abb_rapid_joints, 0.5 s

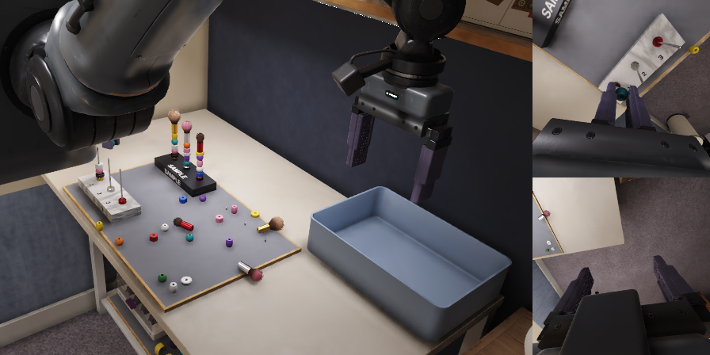R joints 2 132 6 126 -68 38 135, 344 -409 485, 0 0 -100, 0 -100 0, 94. L joints 89 81 -117 112 -64 -10 -122, 343 450 164, 0 -1 -100, -87 -50 0, 19. Torso joints 688. Base. Camera -151 -746 792, 57 66 -49, 78 -62 7
T_ROB_R: MoveAbsJ [2.5,131.7,5.9,125.8,-68.2,37.6,134.6], vmax, fine, tool0;
T_ROB_R: g_MoveTo 94.0;
T_ROB_L: MoveAbsJ [89.4,81.2,-116.8,111.9,-64.2,-9.6,-121.6], vmax, fine, tool0;
T_ROB_L: g_MoveTo 18.8;
Set_torso [687.8];
Set_base [0.0,0.0,0.0];

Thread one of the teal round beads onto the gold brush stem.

T_ROB_R: MoveAbsJ [2.4,131.8,5.9,125.9,-68.2,37.5,134.7], vmax, fine, tool0;
T_ROB_L: MoveAbsJ [89.6,88.0,-115.6,110.7,-65.5,-9.1,-129.3], vmax, fine, tool0;
T_ROB_L: g_MoveTo 15.5;
Set_base [0.0,0.2,0.0];
